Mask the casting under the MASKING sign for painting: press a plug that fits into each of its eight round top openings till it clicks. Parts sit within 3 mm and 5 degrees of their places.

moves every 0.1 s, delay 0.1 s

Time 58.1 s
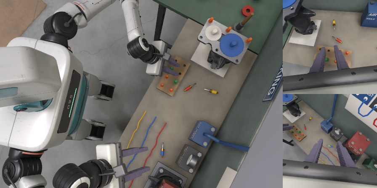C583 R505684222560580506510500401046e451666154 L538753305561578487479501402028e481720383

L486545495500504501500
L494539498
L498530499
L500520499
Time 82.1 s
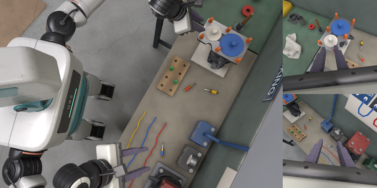C583 R505684222560580506510500401046e451666154 L557713342563577507511500401028e482706387

L479487514500497497500
L487493509500498498500
L494497504
hold
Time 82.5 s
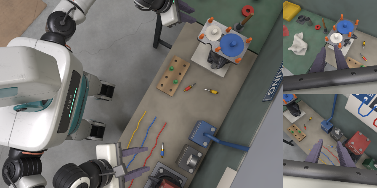C583 R505684222560580506510500401046e451666154 L548708347567574510515500401028e475702394

hold
hold
L500500500
hold
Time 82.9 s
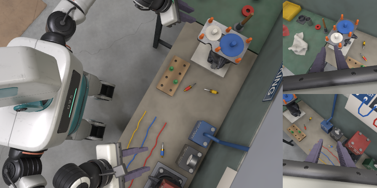C583 R505684222560580506510500401046e451666154 L548708347566574510515500401028e474702394

hold
hold
hold
hold
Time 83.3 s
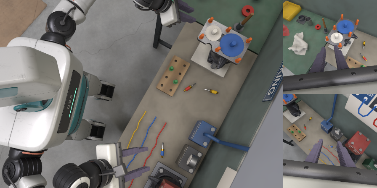C583 R505684222560580506510500401046e451666154 L548708347566574510515500401028e474702394

hold
hold
hold
hold
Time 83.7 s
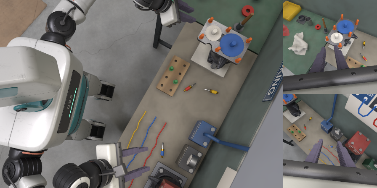C583 R505684222560580506510500401046e451666154 L548708347566574510515500401028e474702394

done
